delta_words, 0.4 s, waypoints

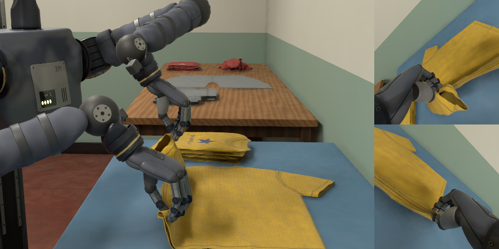R -34 373 864, 8 100 0, 100 -8 -2, 0, tips 16 43 122, 21 58 125, 4 58 125, -12 53 122, -28 55 109. L -36 300 1151, -5 100 0, -100 -5 3, 0, tips 16 -55 118, 23 -56 125, 5 -52 124, -12 -50 122, -28 -52 109. Base. Camera 438, 0 23 97, 100 0 0

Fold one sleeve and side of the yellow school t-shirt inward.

R right 16 up 2 tipleft 7t500510496i499491497m500497499r500500500l500501500 L right 40 tipleft 6t504477485i497522489m500508495r500501500l500499500 B500500500
